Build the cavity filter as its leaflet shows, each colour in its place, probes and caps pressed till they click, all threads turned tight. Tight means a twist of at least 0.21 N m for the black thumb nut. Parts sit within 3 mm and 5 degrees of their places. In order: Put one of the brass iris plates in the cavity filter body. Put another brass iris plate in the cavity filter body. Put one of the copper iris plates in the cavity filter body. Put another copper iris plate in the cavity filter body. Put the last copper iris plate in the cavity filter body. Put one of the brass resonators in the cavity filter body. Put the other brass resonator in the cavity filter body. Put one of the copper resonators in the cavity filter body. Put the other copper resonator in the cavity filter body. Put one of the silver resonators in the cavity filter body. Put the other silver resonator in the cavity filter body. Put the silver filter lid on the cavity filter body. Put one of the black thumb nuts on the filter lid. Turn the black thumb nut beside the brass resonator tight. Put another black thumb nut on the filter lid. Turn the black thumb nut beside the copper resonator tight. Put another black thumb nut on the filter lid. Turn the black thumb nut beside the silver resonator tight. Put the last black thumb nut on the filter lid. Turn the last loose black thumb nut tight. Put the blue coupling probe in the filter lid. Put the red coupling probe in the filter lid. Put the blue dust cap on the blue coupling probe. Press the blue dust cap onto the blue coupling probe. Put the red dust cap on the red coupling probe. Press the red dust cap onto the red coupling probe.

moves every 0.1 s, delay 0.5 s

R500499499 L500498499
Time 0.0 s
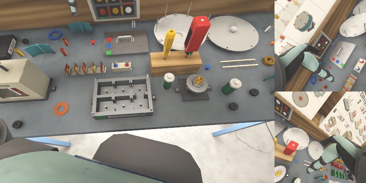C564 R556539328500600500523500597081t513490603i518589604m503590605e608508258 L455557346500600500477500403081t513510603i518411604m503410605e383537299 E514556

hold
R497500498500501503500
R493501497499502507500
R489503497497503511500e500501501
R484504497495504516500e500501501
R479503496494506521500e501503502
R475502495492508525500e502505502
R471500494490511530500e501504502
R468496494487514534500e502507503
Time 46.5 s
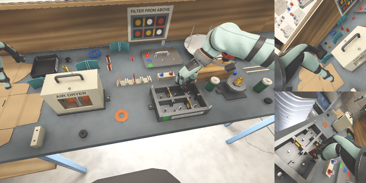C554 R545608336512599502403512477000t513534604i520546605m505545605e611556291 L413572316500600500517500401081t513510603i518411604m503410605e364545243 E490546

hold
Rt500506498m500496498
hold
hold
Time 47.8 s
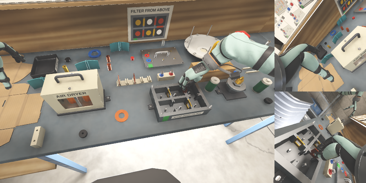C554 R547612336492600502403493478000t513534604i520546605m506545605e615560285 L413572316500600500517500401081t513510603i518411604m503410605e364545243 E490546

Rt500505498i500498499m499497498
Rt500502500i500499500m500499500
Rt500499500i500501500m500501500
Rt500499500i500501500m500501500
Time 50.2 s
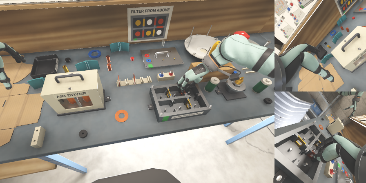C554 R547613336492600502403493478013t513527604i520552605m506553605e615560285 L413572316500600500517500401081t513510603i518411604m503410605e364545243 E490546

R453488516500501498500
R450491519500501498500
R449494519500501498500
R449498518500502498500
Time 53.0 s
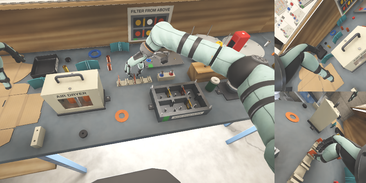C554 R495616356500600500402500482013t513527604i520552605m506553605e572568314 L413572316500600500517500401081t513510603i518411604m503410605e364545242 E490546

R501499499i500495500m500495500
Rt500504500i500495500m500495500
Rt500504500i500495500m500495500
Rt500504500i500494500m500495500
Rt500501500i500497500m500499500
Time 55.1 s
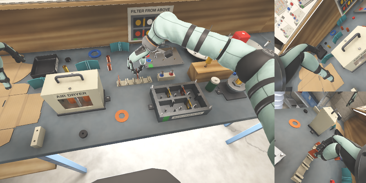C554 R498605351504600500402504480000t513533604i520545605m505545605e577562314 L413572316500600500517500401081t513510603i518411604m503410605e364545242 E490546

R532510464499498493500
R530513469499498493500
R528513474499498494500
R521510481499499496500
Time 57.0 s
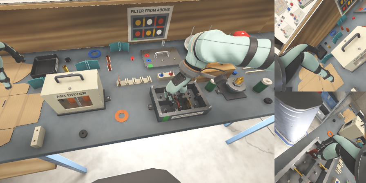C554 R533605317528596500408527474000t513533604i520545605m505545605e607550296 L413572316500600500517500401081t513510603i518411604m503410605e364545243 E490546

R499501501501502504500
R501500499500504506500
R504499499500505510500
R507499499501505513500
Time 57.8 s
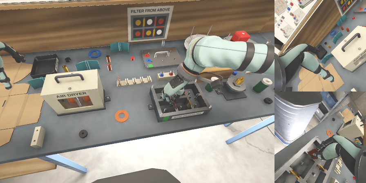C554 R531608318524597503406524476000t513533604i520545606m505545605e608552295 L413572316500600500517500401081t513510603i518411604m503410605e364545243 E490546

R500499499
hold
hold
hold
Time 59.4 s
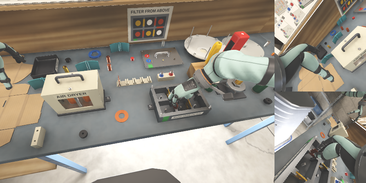C554 R534612318493600506402494481000t513533604i520544605m506545605e618554282 L413572316500600500517500401081t513510603i518411604m503410605e364545243 E490546

Rt500504498i499498499m500499499
Rt501500500i500499500m500499500
Rt500499500i500501500m500501500
Rt500498500i500502500m500502500
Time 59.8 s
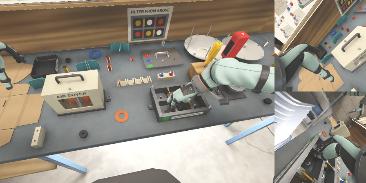C554 R534617318492599506402493481000t513533604i520544605m506545605e618557282 L413572316500600500517500401081t513510603i518411604m503410605e364545243 E490546

Rt500498500i500503500m500503500
Rt500497500i500503500m500503500
Rt500495500i500506500m500505500
Rt500496500
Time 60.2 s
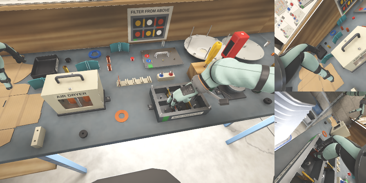C554 R534617318492599506402493481000t513532604i520545605m506545605e618557282 L413572316500600500517500401081t513510603i518411604m503410605e364545243 E490546

Rm500504500
hold
hold
R500498499
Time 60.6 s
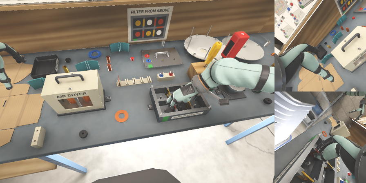C554 R534617318492599506402493481005t513530604i520547605m506548605e618557282 L413572316500600500517500401081t513510603i518411604m503410605e364545243 E490546

R500495499
R500489499
R500487499
R500489499
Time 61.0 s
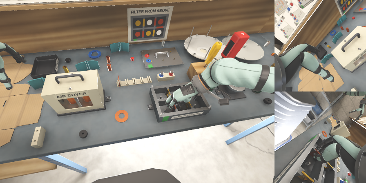C554 R534617318492599506402493481014t513526604i520552605m506553605e618557282 L413572316500600500517500401081t513510603i518411604m503410605e364545243 E490546

R500493499
hold
hold
hold
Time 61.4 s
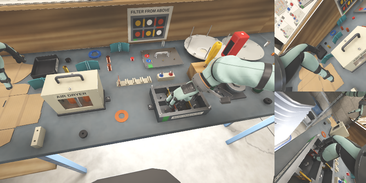C554 R534615318492599506402493481014t513526604i520552605m506553605e618556282 L413572316500600500517500401081t513510603i518411604m503410605e364545243 E490546

R489493506500500499500
R477488513
R466487519499500499500
R457487524498500498500
R454490525
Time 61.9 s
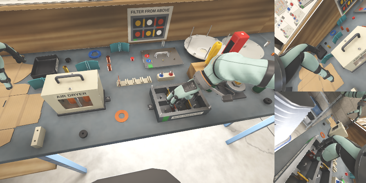C554 R534613318492599506402493481014t513526604i520552605m506553605e618554282 L413572316500600500517500401081t513510603i518411604m503410605e364545243 E490546

R454493525500500499500
R454495526499500499500
R454498526499501498500
R454501527
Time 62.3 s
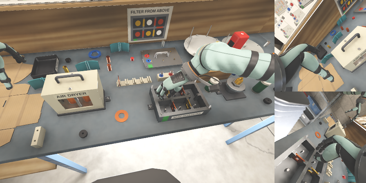C554 R522608325494600504402495481014t513526604i520552605m506553605e611558291 L413572317500600500517500402081t513510603i518411604m503410605e364545243 E490546

R455504527500500499500
R459508526500500499500
R465512523500501499500
R476511515
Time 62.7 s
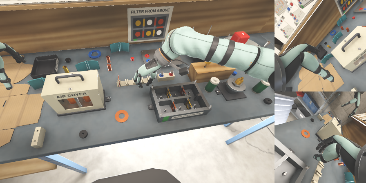C554 R502606337497600502402497481014t513526604i520552605m506553605e592562307 L413572316500600500517500402081t513510603i518411604m503410605e364545243 E490546

R487508508501500500500
R495503504501500500500
hold
hold
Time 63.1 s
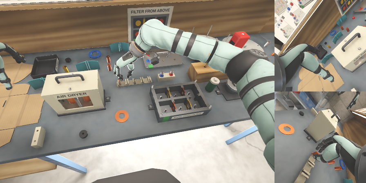C554 R483609349500600500402500481014t513526604i520552605m506553605e569564316 L413572316500600500517500402081t513510603i518411604m503410605e364545243 E490546

hold
R501499499
hold
R502499499
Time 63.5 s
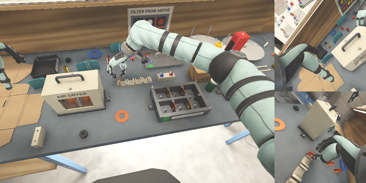C554 R477613352500600500402500482014t513526604i520552605m506553605e559566317 L413572316500600500517500401081t513510603i518411604m503410605e364545242 E490546

hold
hold
hold
hold
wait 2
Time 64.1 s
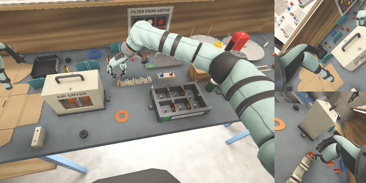C554 R477613352500600500402500482014t513526604i520552605m506553605e559566317 L413572316500600500517500401081t513510603i518411604m503410605e364545243 E490546

R501505499
R501510499500501500500
R501510499
R501508499
R501504499
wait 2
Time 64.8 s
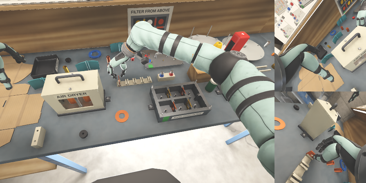C554 R477614353500600500402500482014t513526604i520552605m506553605e559567317 L413572316500600500517500401081t513510603i518411604m503410605e364545243 E490546

Rt500503500i500497500m500498500
Rt500505500i500495500m500495500
Rt500505500i500495500
Rt500505500i500494500m500495500
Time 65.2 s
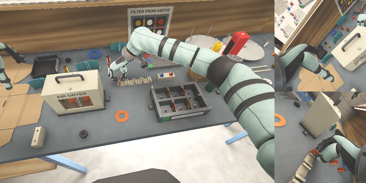C554 R477618353500600500402500483014t513526604i520552605m506553605e558569316 L413572316500600500517500401081t513510603i518411604m503410605e364545242 E490546

Rt500504500i500494500m500495500
Rt500504500i500494500m500495500
Rt500501500i499498499m500495500
Rt500505498i499497498m499499499
Rt501509496i498496498m499498498
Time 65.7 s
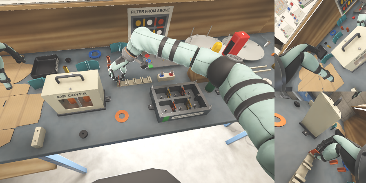C554 R477618353500600500402500483005t513530604i520548606m506549605e558569316 L413572316500600500517500401081t513510603i518411604m503410605e364545243 E490546

Rt501513495i499495498m499498497
Rt501511496m500496498
R501497499
R502489499t501509497e501492502
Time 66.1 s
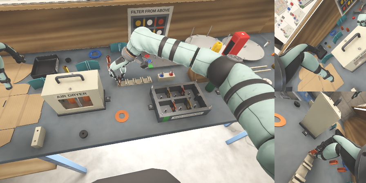C554 R477618353500600500402500483000t513531605i521544606m506544606e558569316 L413572316500600500517500401081t513510603i518411604m503410605e364545243 E490546

R502481498500501500500t501508497i498495498m499497498
R506477497500506499500
R511475497500511498500
R517477495499515498500
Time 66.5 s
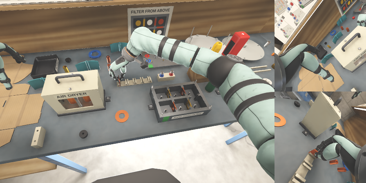C554 R477618353500600500402500483000t513533604i521544605m505545605e559569316 L413572316500600500517500401081t513510603i518411604m503410605e364545243 E490546

R522479493499517498500t501508498m500497499
R526483492498517497500
R529486491498517497500
R532488491498517497500
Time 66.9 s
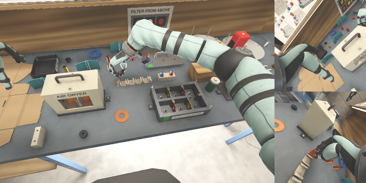C554 R479610352502600500401502489000t513533604i520544605m505545605e561564317 L413572316500600500517500401081t513510603i518411604m503410605e365545242 E490546

R535490490498517497500
R536492489498517497500
R537494489497516497500
R537495490497516497500
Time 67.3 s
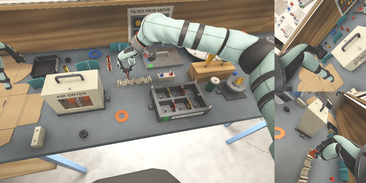C554 R489602349505600498401505515000t512533604i520544605m505546605e573556316 L413572316500600500517500401081t513510603i518411604m503410605e364545242 E490546

R537496490497517497500
R537498490497517497500
R537500490497517498500
R536500490497517498500
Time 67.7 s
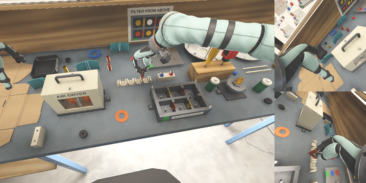C554 R504599345508599493409510540000t512533604i520544605m505546605e587548310 L413572316500600500517500401081t513510603i518411604m503410605e364545242 E490546

R535501490497517498500
R534503491497517498500
R533504492496517498500
R533506492496517498500
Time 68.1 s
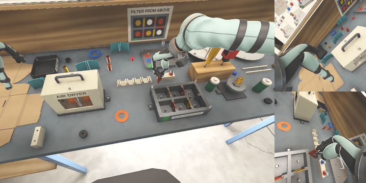C554 R521598341509599487423515562000t512533604i520544605m505546605e600543302 L413572316500600500517500401081t513510603i518411604m503410605e364545243 E490546

R533507491497517499500
R532508491497516499500
R529509492497515499500
R522508494497512500500
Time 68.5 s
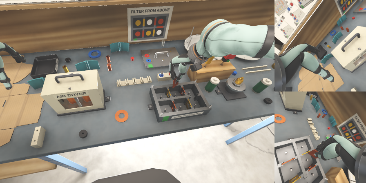C554 R536599337507598480442520579000t512533604i520544605m505546605e609539292 L413572316500600500517500401081t513510603i518411604m503410605e364545243 E490546

R515506495498508500500
R508502497
R502499498500501499500
R499498499
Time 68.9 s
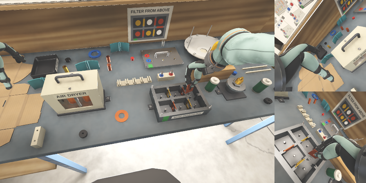C554 R551603333502597474465525590000t512533604i520544605m505546605e616537282 L413572316500600500517500401081t513510603i518411604m503410605e364545243 E490546

hold
hold
hold
hold
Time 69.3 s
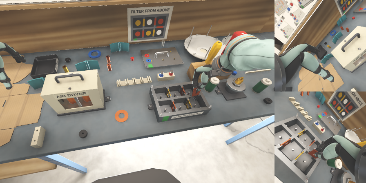C554 R556606331500596472474527593000t512533604i520544605m505546605e618536277 L413572316500600500517500401081t513510603i518411604m503410605e364545243 E490546

hold
Ri499496499m500496498
R499498499
hold
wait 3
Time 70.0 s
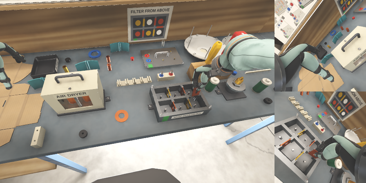C554 R556606331500596472475527593000t512533604i520544605m505546605e618536278 L413572316500600500517500401081t513510603i518411604m503410605e364545243 E490546

hold
R500500500499503500500
R500500500498507500500
R499500500498506500500
R499500500499504500500
R501501501
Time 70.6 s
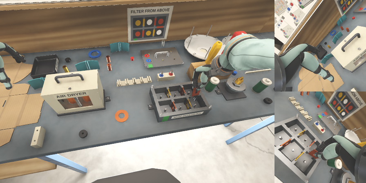C554 R556606331500596472475527593000t512533604i520544606m505546605e618536278 L413572316500600500517500401081t513510603i518411604m503410605e364545243 E490546

R502501502
R502501503
R502502502
R502501500503502500500
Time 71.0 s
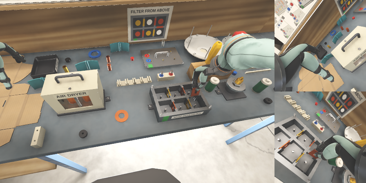C554 R555606332498595469482530594000t512533604i520544606m505546605e617536279 L413572316500600500517500401081t513510603i518411604m503410605e364545243 E490546

R501500498507505499500
R500499495510505499500
R500499493512504500500
R499500493512503499500
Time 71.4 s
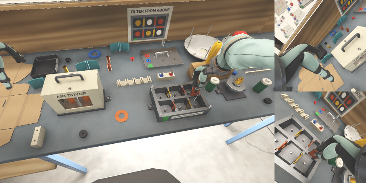C554 R556608333497595469483530594000t512533604i520544606m505546605e617537280 L413572316500600500517500401081t513510603i518411604m503410605e364545243 E490546

R499499494510501499500
R499499496506500499500
hold
R500499499500500500500
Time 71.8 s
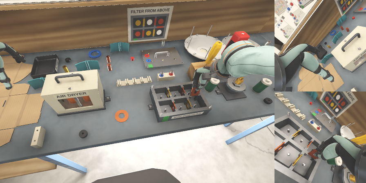C554 R556608333497598481489519598000t513533604i520544606m505546605e618537278 L413572316500600500517500401081t513510603i518411604m503410605e364545243 E490546

hold
hold
hold
R500498499
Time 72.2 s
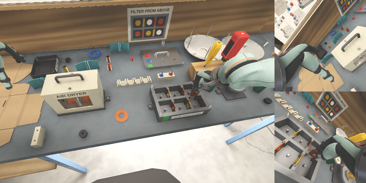C554 R556609331498600493491507599000t513533604i520544606m505546605e619537275 L413572316500600500517500402081t513510603i518411604m503410605e364545243 E490546

hold
hold
R501503496507500501500
R502507493514500502500
